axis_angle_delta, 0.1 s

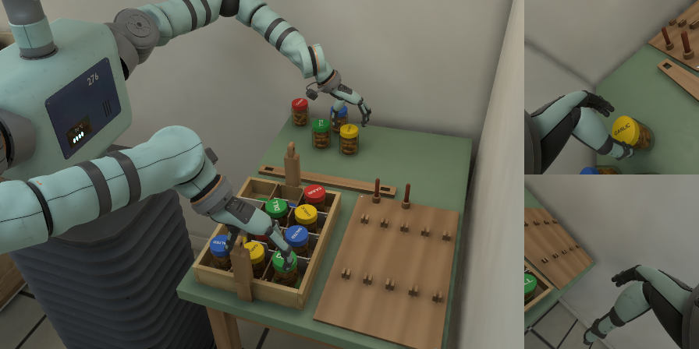R 508 -169 1069, -1 0 -100, 100 0 -1, 81, tips 13 -10 103, 18 89 104, 3 90 105. L 509 458 920, 0 0 -100, -96 -26 0, 62, tips 13 -2 105, 18 -76 106, 3 -76 106. Base. Camera 746 -618 1624, -34 71 -62, 93 36 -9

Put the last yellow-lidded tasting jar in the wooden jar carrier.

right position: 0.0 0.0 0.0; rotation: 0.92 0.39 -0.07 0.1
left position: 0.0 0.0 0.0; rotation: -0.08 0.12 0.99 0.5; gripper: 6.1; thumb: 0.0 0.0 0.0; index: 0.0 0.0 0.0; middle: 0.0 0.0 0.0
base: 0.0 0.0 0.0
